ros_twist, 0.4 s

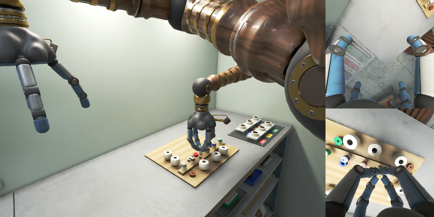R 534 -116 81, 0 0 -100, 38 93 0, 15, tips 0 -17 178, 18 -1 178, 0 18 178, -17 0 178. L 578 453 391, 0 0 -100, 0 -100 0, 195, tips 0 110 179, 110 0 179, 0 -110 179, -110 0 179. Base. Camera 95 468 501, 74 -61 -30, -65 -76 -5

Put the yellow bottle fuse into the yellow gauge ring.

right_twist: {linear: {x: -0.024, y: -0.139, z: 0.072}, angular: {x: -0.01, y: 0.00, z: -0.11}}
right_gripper: {position: 0.000}
right_thumb: {thumb_x: 0.000, thumb_y: 0.000, thumb_z: 0.000}
right_index: {index_x: 0.000, index_y: 0.000, index_z: 0.000}
right_middle: {middle_x: 0.000, middle_y: 0.000, middle_z: 0.000}
right_ring: {ring_x: 0.000, ring_y: 0.000, ring_z: 0.000}
left_twist: {linear: {x: 0.000, y: 0.001, z: 0.000}, angular: {x: 0.00, y: 0.00, z: 0.00}}
left_gripper: {position: 0.195}
left_thumb: {thumb_x: 0.000, thumb_y: 0.000, thumb_z: 0.000}
left_index: {index_x: 0.000, index_y: 0.000, index_z: 0.000}
left_middle: {middle_x: 0.000, middle_y: 0.000, middle_z: 0.000}
left_ring: {ring_x: 0.000, ring_y: 0.000, ring_z: 0.000}
cmd_vel: {linear: {x: 0.000, y: 0.000}, angular: {z: 0.000}}
